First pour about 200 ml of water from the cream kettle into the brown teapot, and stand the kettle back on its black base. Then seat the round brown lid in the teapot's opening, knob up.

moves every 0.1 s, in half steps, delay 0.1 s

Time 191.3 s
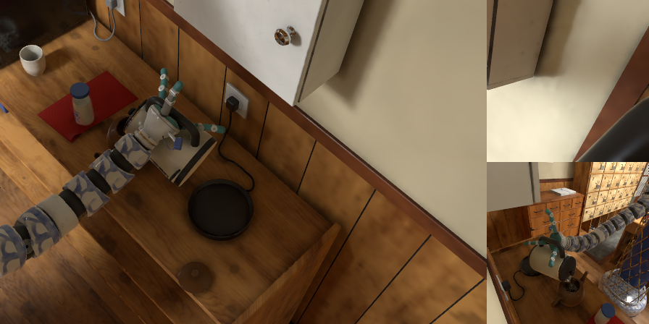C557 R502779477566451557522585548142t500391627i605560618m395560618e410812387

Ri502500493m498501493
Ri502501493m498501493
Ri502501493m498501493
R499492501i502501493m498501493
R497490503496500501500i502500493m498501493
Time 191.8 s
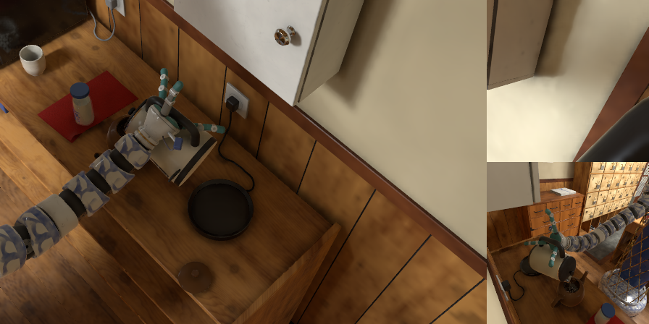C557 R502779477566451557522585548142t500391627i604561618m395560618e410812387

Ri502500493m498501493
R496488504494500500500i502500493m498501493
Ri502500493m498501493
R497490503i502500493m498501493
Ri502500493m498501493
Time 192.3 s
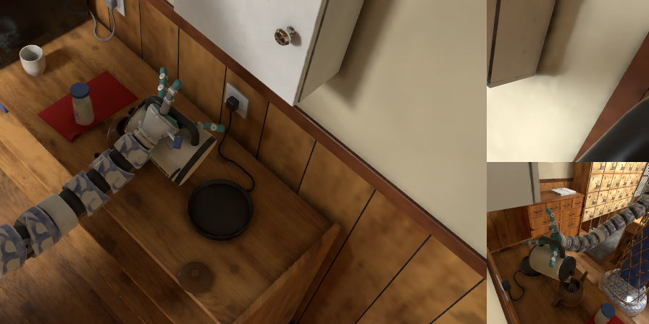C557 R501778477566450557523585548142t500391627i605560618m395560618e410812388

Ri502501493m498501493
Ri502501493m498501493
Ri502501493m498501493
Ri502500493m498501493
Ri502500493m498501493
